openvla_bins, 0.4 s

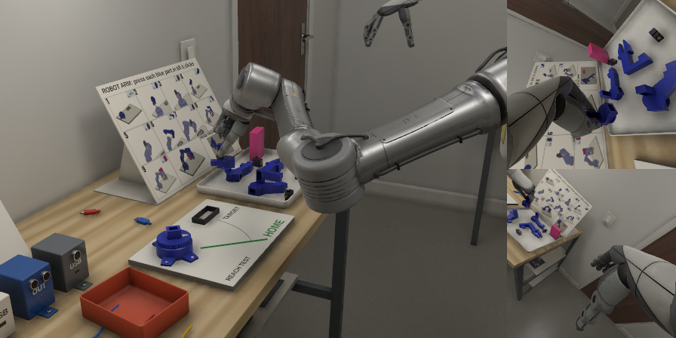R 399 -370 1618, 0 93 36, -98 -8 19, 104, tips 9 -10 133, 25 112 135, 6 113 135, -11 113 131. L -77 -43 1323, -48 81 32, 0 37 -93, 3, tips 16 -37 134, 17 -63 136, 7 -49 68, -11 -46 60. Camera 545, 0 -93 -36

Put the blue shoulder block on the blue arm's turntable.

128 128 128 128 128 128 255 128 128 128 128 128 128 128 128 128 128 128 128 122 128 98 135 104 85 0 128 128 128 128 128 128 128 128 128 128 128 128
